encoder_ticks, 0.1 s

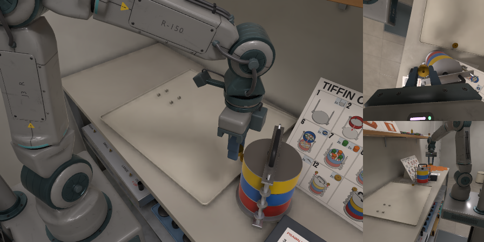R joints -19 5 -56 112 5 66 -152, 381 -219 245, 0 1 -100, 93 38 0, 27. Torso joints 515. Base. Camera 55 -482 668, 45 62 -64, 79 -62 -5
1836,2108,1408,3324,2110,2794,317,27,515,0,0,2048

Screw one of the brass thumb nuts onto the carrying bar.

1938,2220,1395,3224,2205,2836,179,22,515,0,0,2048
